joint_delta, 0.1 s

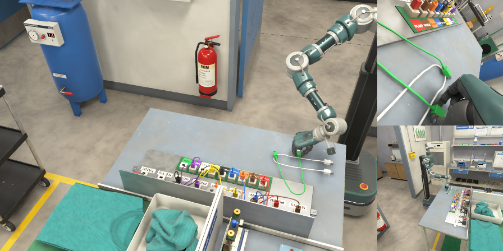R joints 58 44 -83 84 41 -101 118, 517 -310 816, -19 -4 -98, 20 -98 0, 4, tips 15 34 124, 15 62 126, 6 44 69, -9 40 61, -20 39 55. Torso joints 749. Base. Camera 1664 -370 2003, -68 -27 -68, -32 94 -5

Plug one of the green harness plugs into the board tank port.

R499501501501502501499496t501512496i502485495m500500497r499500498l500500498 B500500500
